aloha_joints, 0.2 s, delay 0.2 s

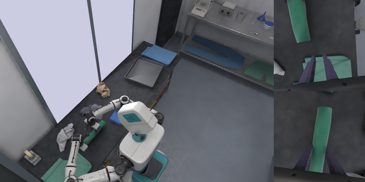R joints 94 -3 -91 67 93 -91 -23, 481 69 80, 1 -1 -100, 100 4 0, 44. L joints 97 56 -95 111 94 -90 -34, 429 258 82, 0 0 -100, -100 -4 0, 24. Torso joints 252. Base. Camera -202 532 1639, 33 -53 -78, -81 -58 6
[1.699, 0.986, -1.649, 1.930, 1.645, -1.572, -0.586, 0.19, 1.632, -0.055, -1.586, 1.164, 1.627, -1.582, -0.394, 0.34, 0.252, 0.000, 0.000, 0.000]

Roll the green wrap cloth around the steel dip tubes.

[1.698, 0.986, -1.650, 1.931, 1.644, -1.572, -0.585, 0.19, 1.618, -0.024, -1.587, 1.274, 1.617, -1.573, -0.316, 0.31, 0.252, 0.000, 0.000, 0.000]
